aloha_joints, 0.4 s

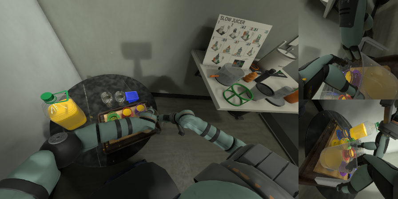R joints -9 50 -5 126 55 -50 -24, 386 -312 573, 28 -22 -93, 56 83 -3, 44, tips 13 11 105, 18 67 106, 4 69 106. L joints 82 -5 -85 69 42 -71 77, 432 -237 579, 11 8 -99, -65 76 -1, 81, tips 12 7 104, 17 -90 104, 3 -94 103. Torso joints 94. Base. Head -29 39. Camera 244 -43 1171, 42 -37 -83, -45 -88 16
[1.423, -0.091, -1.491, 1.212, 0.730, -1.236, 1.337, 1.00, 0.012, 0.007, 0.104, 0.017, -0.090, 0.104, 0.003, -0.094, 0.103, -0.155, 0.873, -0.090, 2.191, 0.967, -0.872, -0.419, 0.55, 0.013, 0.011, 0.105, 0.018, 0.067, 0.106, 0.004, 0.069, 0.106, 0.094, 0.000, 0.000, 0.000, -0.498, 0.680]

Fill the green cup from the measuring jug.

[1.424, -0.092, -1.486, 1.204, 0.746, -1.247, 1.335, 1.00, 0.012, 0.038, 0.085, 0.018, -0.092, 0.102, -0.004, -0.118, 0.092, -0.169, 0.866, -0.081, 2.196, 0.953, -0.858, -0.426, 0.37, 0.020, 0.046, 0.095, 0.017, 0.043, 0.100, 0.004, 0.054, 0.102, 0.094, 0.000, 0.000, 0.000, -0.495, 0.681]
